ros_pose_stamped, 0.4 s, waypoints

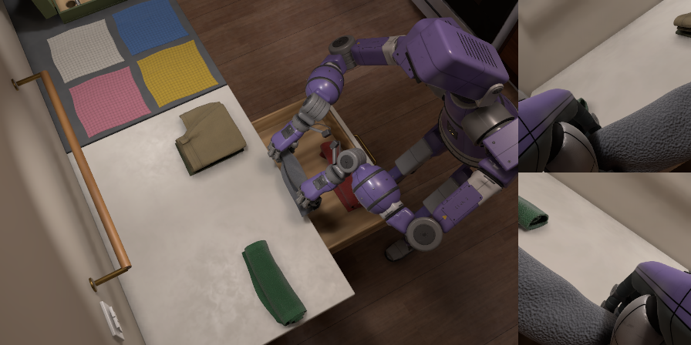R 519 -222 887, 7 4 -100, 100 -1 7, 23, tips 16 25 124, 22 64 126, 4 63 125, -12 59 122. L 519 -57 888, 8 -4 -100, -100 0 -8, 20, tips 15 -28 125, 21 -62 126, 4 -64 125, -12 -57 122. Base. Camera 955 455 2415, -20 -39 -90, -89 46 0
right_pose: {position: {x: 0.5186, y: -0.2220, z: 0.8867}, orientation: {x: 0.708, y: 0.705, z: 0.039, w: 0.013}}
right_gripper: {position: 0.0234}
right_thumb: {thumb_x: 0.0160, thumb_y: 0.0254, thumb_z: 0.1245}
right_index: {index_x: 0.0216, index_y: 0.0641, index_z: 0.1257}
right_middle: {middle_x: 0.0037, middle_y: 0.0635, middle_z: 0.1253}
right_ring: {ring_x: -0.0123, ring_y: 0.0592, ring_z: 0.1219}
left_pose: {position: {x: 0.5192, y: -0.0568, z: 0.8880}, orientation: {x: -0.707, y: 0.706, z: -0.041, w: 0.016}}
left_gripper: {position: 0.0197}
left_thumb: {thumb_x: 0.0150, thumb_y: -0.0282, thumb_z: 0.1247}
left_index: {index_x: 0.0209, index_y: -0.0619, index_z: 0.1257}
left_middle: {middle_x: 0.0038, middle_y: -0.0640, middle_z: 0.1255}
left_ring: {ring_x: -0.0121, ring_y: -0.0574, ring_z: 0.1222}
base: {forward: 0.0000, left: 0.0000, turn_left: 0.000}

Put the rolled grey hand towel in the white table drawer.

right_pose: {position: {x: 0.4484, y: -0.2098, z: 0.8006}, orientation: {x: 0.706, y: 0.705, z: 0.060, w: 0.033}}
right_gripper: {position: 0.0075}
right_thumb: {thumb_x: 0.0154, thumb_y: 0.0305, thumb_z: 0.1236}
right_index: {index_x: 0.0213, index_y: 0.0615, index_z: 0.1256}
right_middle: {middle_x: 0.0039, middle_y: 0.0627, middle_z: 0.1245}
right_ring: {ring_x: -0.0121, ring_y: 0.0572, ring_z: 0.1212}
left_pose: {position: {x: 0.4490, y: -0.0450, z: 0.8019}, orientation: {x: -0.703, y: 0.708, z: -0.060, w: 0.038}}
left_gripper: {position: 0.0160}
left_thumb: {thumb_x: 0.0151, thumb_y: -0.0314, thumb_z: 0.1241}
left_index: {index_x: 0.0208, index_y: -0.0599, index_z: 0.1252}
left_middle: {middle_x: 0.0038, middle_y: -0.0639, middle_z: 0.1255}
left_ring: {ring_x: -0.0120, ring_y: -0.0567, ring_z: 0.1220}
base: {forward: -0.0001, left: 0.0001, turn_left: 0.000}
